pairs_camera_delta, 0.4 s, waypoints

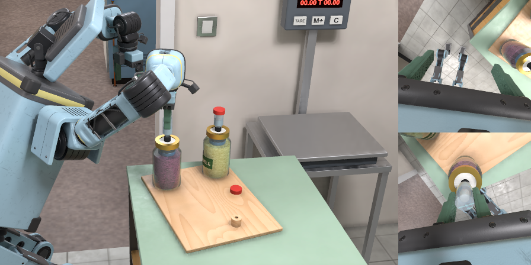R -101 -31 1901, -4 88 46, -2 46 -89, 31. L -244 -174 2039, -4 89 46, 67 37 -64, 110. Base. Camera 1103, 4 -89 -46

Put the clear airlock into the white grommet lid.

R: position x=-1 y=+12 z=+6 grip=-30 | L: position x=+0 y=+0 z=+0
